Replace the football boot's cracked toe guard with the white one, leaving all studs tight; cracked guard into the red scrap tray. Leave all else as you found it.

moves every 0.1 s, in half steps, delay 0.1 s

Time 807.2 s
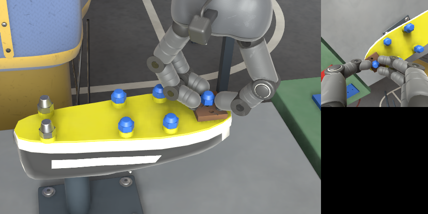C538 R521597381500600500411500545011t500483659i515516660m485516660e417464396

R499498502t500503500i500494500m500495500
Rt500503500i500494500m500495500
Rt500498500i500500499m500495500
Rm500494499
Rt500501499i500498499m500499499
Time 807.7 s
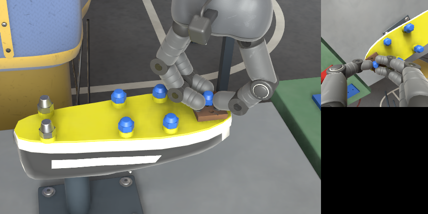C538 R521597381500600500411500545006t500484659i515512661m485512661e417464396

R500500503500498500500t500504498i500496499m500499499
Rt500506498i500495499m500497498
R502498501500498500500t500503499i500497499m500497499
Rt500501500i500500499m500499500
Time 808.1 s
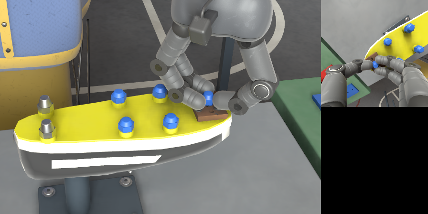C538 R521597381500600500410500544004t500485659i515511660m485511660e417464396

R499498502t500498500i500502500m500501500
Rt500496500i500503500m500502500
Rt500495500i500504500m500504500
Rt500495500i500505500m500505500
Rt500496500i500507500m500509500
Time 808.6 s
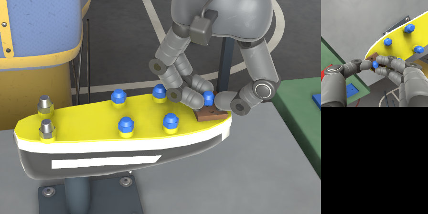C538 R521597381500600500410500544011t500481659i515514660m485514661e417464396

Rt500498500m500508500
R500498503m500504500
hold
hold
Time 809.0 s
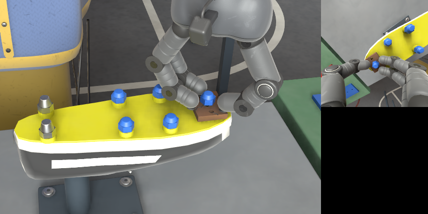C538 R521597381500600500410500544021t500478659i515520660m485521660e417464396

hold
R500498503500502500500t500506500i500496500m500495500
Ri500495500
Rt500506500i500495500m500494500
Rt500504500i500495500m500494500
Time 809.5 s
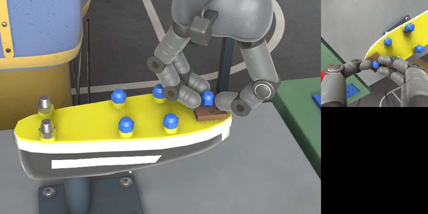C538 R521597381500600500410500544012t500483659i515517660m485517660e417464396

Ri500495500m500494500
Rt500498500i500495500m500494500
Ri500500499m500494499
Rt500501499i500499499m500499499
Rt500504498i500498498m500498498
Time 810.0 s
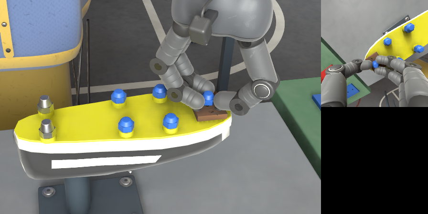C538 R521597381500600500410500544007t500483659i515513660m485510661e417464396

Rt500505497i500496498m500497497
R499498502499498502500t500503498m500497498
Rt500502499i500498499m500498499
Rt500501500i500499500m500499500
Rt500499500i500502500m500501500
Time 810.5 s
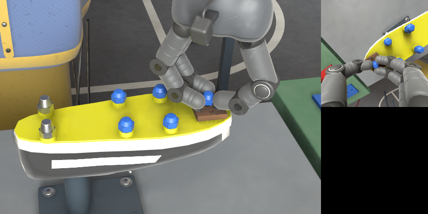C538 R521597381499600500410499544005t500484658i515512660m485511660e417463397

Rt500497500i500503500m500503500
Rt500496500i500504500m500504500
Rt500495500i500505500m500505500
Ri500506500m500509500
R500498503m500507500
